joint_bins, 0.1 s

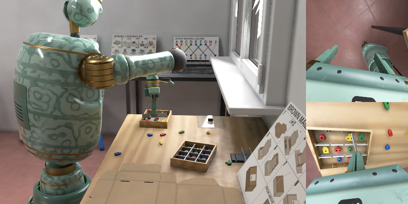R joints 106 7 -108 89 -114 101 76, 465 -25 63, -9 -18 -98, -47 -86 20, 2. L joints 107 94 -94 132 126 -110 73, 347 402 131, 0 0 -100, 0 -100 0, 110. Torso joints 241. Base. Camera -402 -1282 574, 54 79 -29, 82 -57 -1

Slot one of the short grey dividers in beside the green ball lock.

127 129 128 128 127 127 132 1 128 128 128 128 128 128 128 255 128 128 128 128
